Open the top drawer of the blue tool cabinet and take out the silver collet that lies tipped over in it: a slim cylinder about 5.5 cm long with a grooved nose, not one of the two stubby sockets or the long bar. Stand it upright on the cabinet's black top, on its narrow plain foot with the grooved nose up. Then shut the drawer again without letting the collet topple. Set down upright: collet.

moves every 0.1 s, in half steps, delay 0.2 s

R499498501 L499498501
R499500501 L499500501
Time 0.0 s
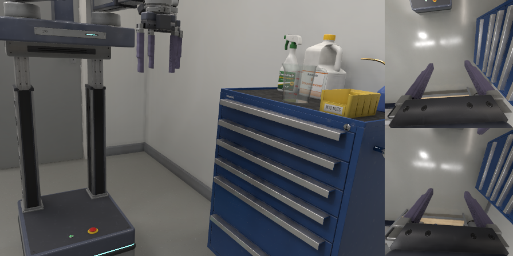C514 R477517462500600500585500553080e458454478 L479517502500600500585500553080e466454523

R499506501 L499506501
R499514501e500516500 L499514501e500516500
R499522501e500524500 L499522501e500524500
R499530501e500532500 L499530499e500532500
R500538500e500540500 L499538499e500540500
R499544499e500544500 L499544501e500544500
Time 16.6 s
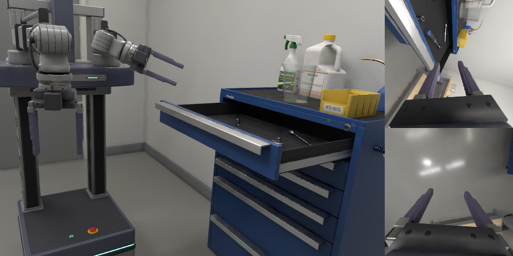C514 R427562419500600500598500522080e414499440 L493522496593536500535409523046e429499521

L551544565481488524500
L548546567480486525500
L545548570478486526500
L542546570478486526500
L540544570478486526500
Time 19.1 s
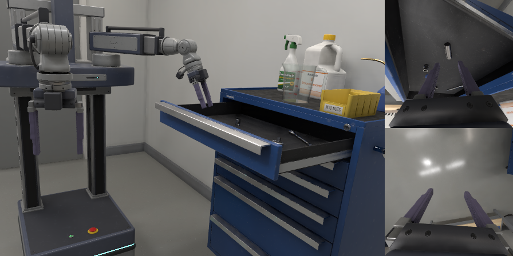C514 R427562419500600500598500522080e414499440 L519556555538590478550500586046e474499582

L504518499511500520500
L503520500515498524500
L501518501518498527500
L500516500516500529500
L500510500516500531500
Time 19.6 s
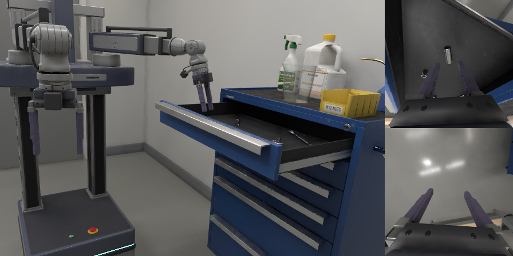C514 R427562419500600500598500522080e414499440 L520560554521597488549500587046e486499575

L499506501516498531500
L499502501518498530500
L499496501518500530500
R499498501 L499492501518500530500
L499488501518498530500
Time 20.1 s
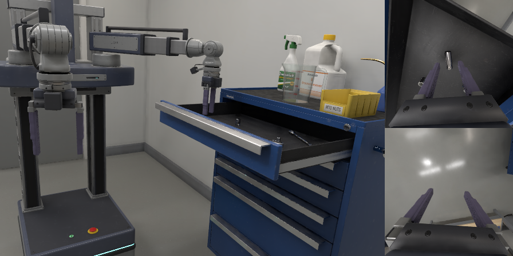C514 R427562419500600500598500522080e414499440 L520562554494600503549500587046e503499566

L499484501515498527500
L501484501512500524500
L501484501510500519500
L500488500507500513500
L499492501504500507500
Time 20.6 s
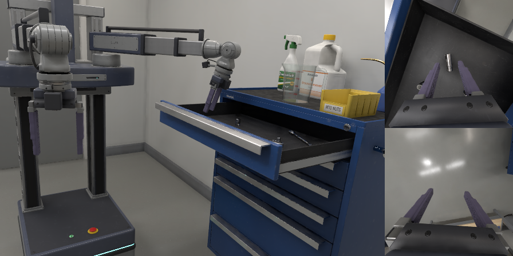C514 R427562419500600500598500522080e414499441 L520559554471595515548500588046e517499558

hold
hold
hold
R499502501 L499502499
R499516501e500518500 L499516499e500518497
R499534501e500534500 L499534501e499534499
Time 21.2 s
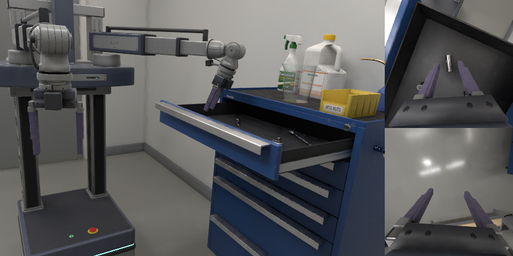C514 R427562419500600500598500522080e414500441 L520558554469593517548500588046e519500557

R500546500e500544500 L499546501e497544503
R500548500e500546500 L499548501e499546501
R499542501e500546500 L500542500e501546499
R499530501e500532500 L500530500e501532499
hold
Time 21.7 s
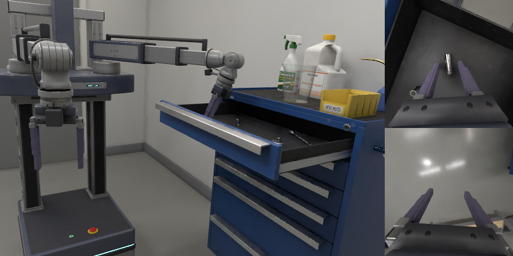C514 R427573419500600500598500522080e414511441 L520569554469593517548500588046e519511557

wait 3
L499498501
L499498501500500500460
L499498501500500500460
L499498501500500500460
hold
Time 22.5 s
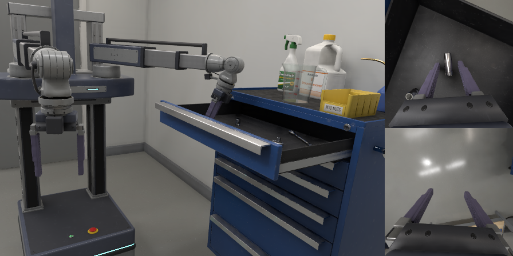C514 R428575419500600500598500522080e414512441 L520571554469593517548500588046e519512557

L499498501500500500462
hold
hold
hold
hold
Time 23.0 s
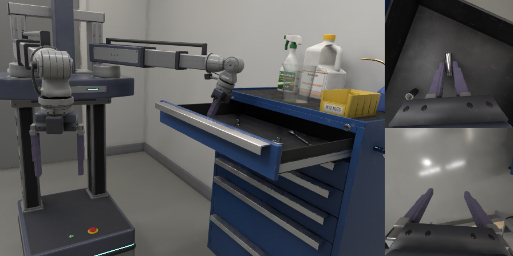C514 R428575419500600500598500522080e414512441 L520571554469593517548500588019e519512557

hold
R499494501 L499494501
R499484501e500486500 L499484501e499486499
R499468501e500470500 L499468501e499470499
R499452501e500460500 L499452501e503460497
R499446501e500454500 L499446499e503454497
R500450500e500454500 L499448499e501454499
R499462499e500464500 L499462501e499464499
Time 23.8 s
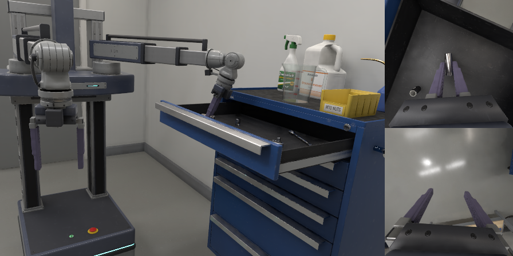C514 R427569419500600500598500522080e414504441 L520564555468593517548500588019e519504557

R497480500e500482500 L499480501e499482501
hold
hold
hold
hold
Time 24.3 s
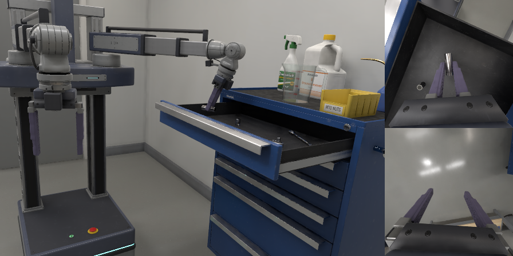C514 R427563419500600500598500522080e414500441 L520558554469593517548500588019e519500557

L506502503500498492500
L513506504499494484500
L521510507498492474500
L528512509498490469500
L532510511498488463500
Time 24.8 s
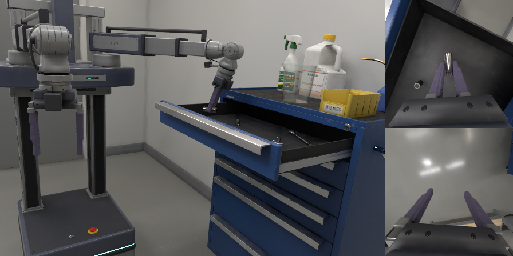C514 R427563419500600500598500522080e414500441 L523560555477596516545496589019e516500558

L532506511498488463500
L532500511497490462500
L535496511495490463500
L535490511494490462500
L534484512494490462500
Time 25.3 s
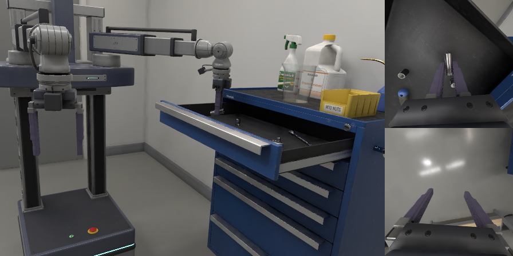C514 R427563419500600500598500522080e414500441 L532562558508599512533486593019e506500563

L531478512495492460500
L531474509494492462500
L531468509494494462500
L529464510492494463500
L527458510491496462500
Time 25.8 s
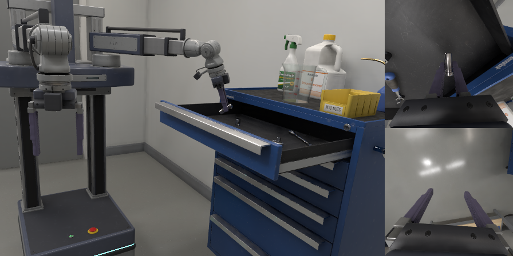C514 R427563419500600500598500522080e414500441 L541557560541591509520482596019e494500568

L528452512491496462500
L527448513491496462500
L527444513489498463500
L527440516488498462500
L528436520488498462500
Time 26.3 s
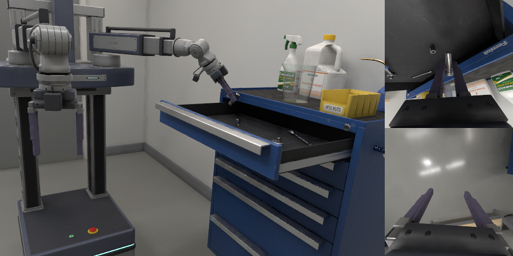C514 R427563419500600500598500522080e414500441 L548546563569573504511485598019e485500575

L532434530489496463500
L537432542488494464500
L546434559488490467500
L551442573489486471500
L551454576492484477500
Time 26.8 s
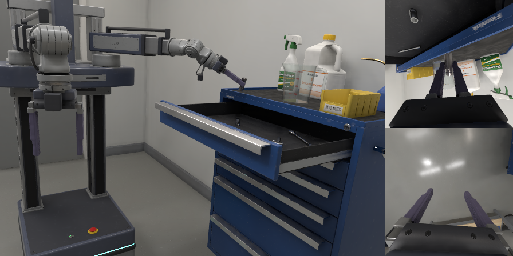C514 R427563419500600500598500522080e414500441 L558530573588547501502494600019e481500584

R500498500 L545466573493484484500
L534478559496486490500
L523486541497488494500
L511492523
L503494509499498499500
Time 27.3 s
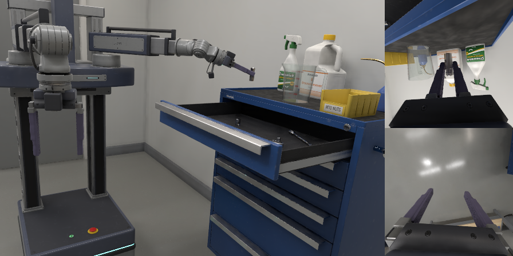C514 R427563419500600500598500522080e414500440 L569523589593536510489500599019e488500592

L499496501
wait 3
L497498500
L496498499
hold
hold
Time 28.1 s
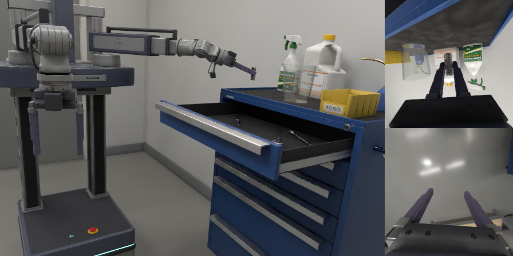C514 R428563419500600500598500522080e414500441 L569522590593536511488500599019e488500593

hold
R499502501 L499500501
R499516501e500518500 L499514501e500518500
R499532501e500534500 L499532501e500534500
R500546500e500544500 L500546500e501544499
R500554500e500546500 L500552500e503546500
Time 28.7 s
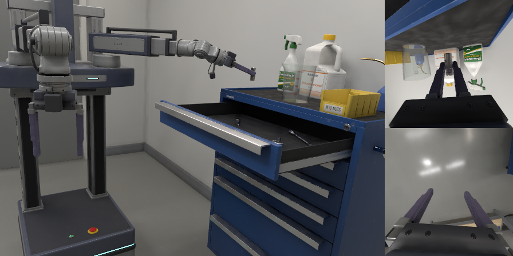C514 R427565419500600500598500522080e414503441 L569525590593536511489500599019e488503593

R500554500e500546500 L499550501e501546499
R499548501e500546500 L497544500e500546500
R499534501e500538500 L497530500e497538500
R497516500
hold
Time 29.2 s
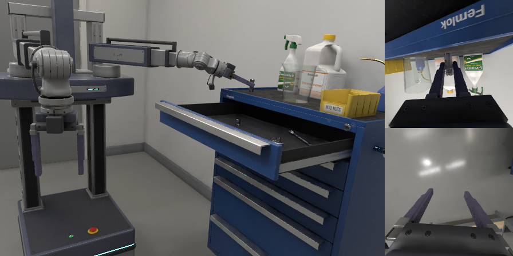C514 R428577419500600500598500522080e414515441 L569537590593536511489500599019e488515593

R500496500
hold
hold
L499498501500500500527
hold
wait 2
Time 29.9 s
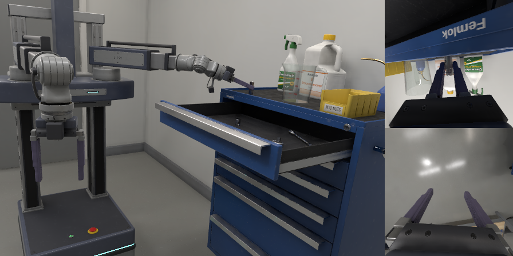C514 R428578419500600500598500522080e414516441 L569538590593535511489500599019e488516593

L500498500
hold
hold
hold
hold
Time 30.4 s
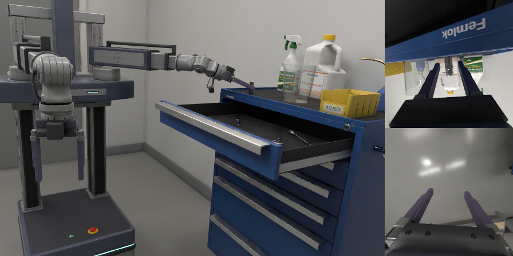C514 R428578419500600500598500522080e414516441 L569538590593536511489500599046e488516593

hold
L483496497501500499500
L468494492504498499500
L455484482510496496500
L454474467516494490500
L456462445517494486500
L459456423517494483500
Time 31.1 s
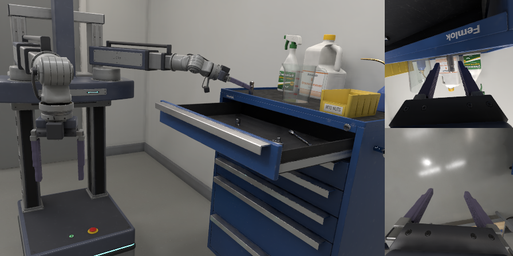C514 R427578419500600500598500522080e414516441 L561536586594532515486494599046e480516588

L461456410514494483500
L462462406510496485500
L461468404504498487500
L457474403500498489500
L452482404497500491500
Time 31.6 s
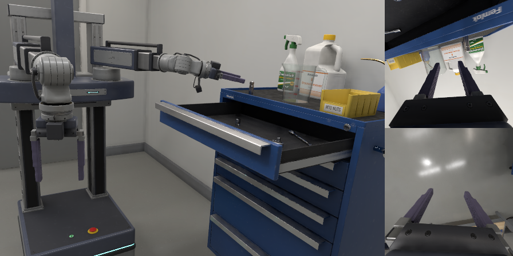C514 R428578419500600500598500522080e414516441 L551526563596517522480485597046e472516566

L448488406497500494500
L445494408494502497500
L442498411493502498500
L438504412493502501500
L437510417493500504500
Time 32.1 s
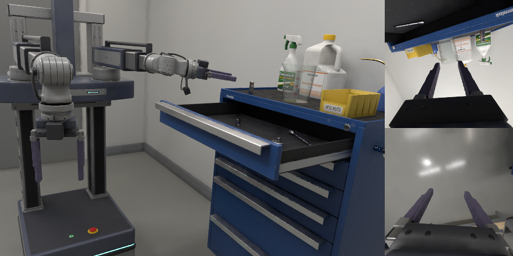C514 R427578419500600500598500522080e414516441 L537524538597513521480490597046e462516545

L432518418491500508500
L431524419491500511500
L429530426491502514500
L426536429491500517500
L424542432491500520500
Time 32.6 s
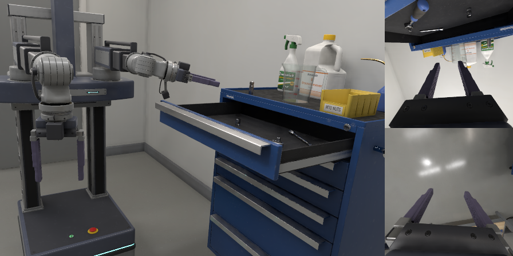C514 R427578419500600500598500522080e414516441 L520529517596522520481496598046e449516527

L424546435491498522500
L426554443492498527500
L427560448492496530500
L436564459492494532500
L446564466491492534500
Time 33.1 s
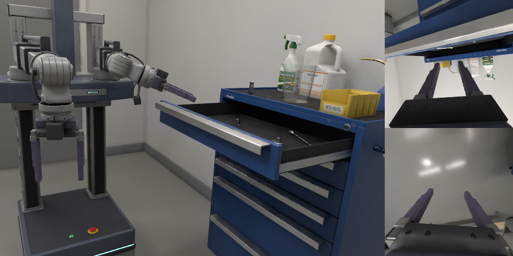C514 R427578419500600500598500522080e414516441 L500542500589542519479499598046e437516512

L464558479491492531500
L479548490491492528500
L493536498493492521500
L499524501495494515500
hold
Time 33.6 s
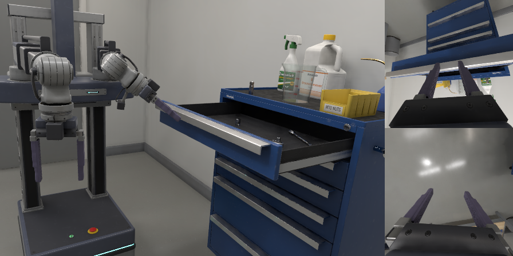C514 R427578419500600500598500522080e414516441 L491556495574564521473500596046e438516506

L500502503500498503500
hold
hold
hold
hold
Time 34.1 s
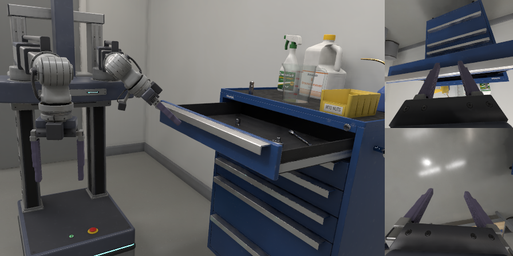C514 R427578419500600500598500522080e414516441 L492558495571567522471500596046e440516505

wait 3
L506498506
L514498512
L522498515
L527498516
L532498522
L538496525
L549496531
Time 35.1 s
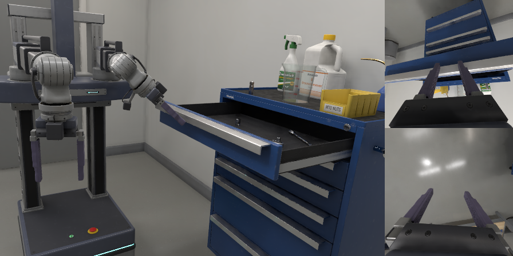C514 R427578419500600500598500522080e414516441 L496558498571567522471499596045e444516508

L557496537
L561496541
L567496544
L574496548
L580496551
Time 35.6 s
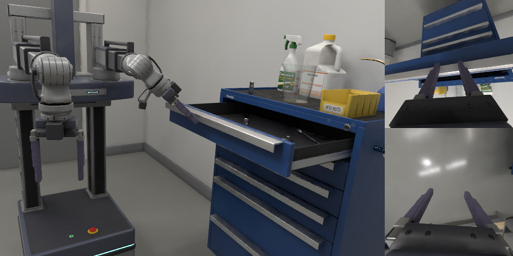C514 R427578419500600500598500522080e414516441 L509558506571567522471500596045e456516516

L581496553
L580498551
L580498551
L578498550
L577496548
